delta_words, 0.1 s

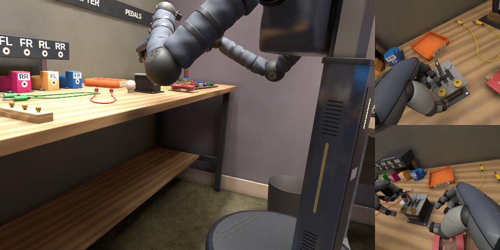R -36 -11 1230, -33 57 -75, -92 0 40, 17, tips 15 25 125, 15 69 125, 6 44 74, -10 40 66, -21 39 60. L -133 24 1088, 18 94 29, 86 0 -52, 26, tips 15 -18 125, 15 -75 126, 6 -44 74, -10 -41 66, -22 -39 59. Base. Camera 882, 1 22 97, 100 -7 0

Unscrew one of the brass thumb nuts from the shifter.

R right 0 close 1t500500500i499500500m500500500r500500500l500500500 L right 0 close 5t500498500i500503500m500501500r500500500l500500500 B500500500
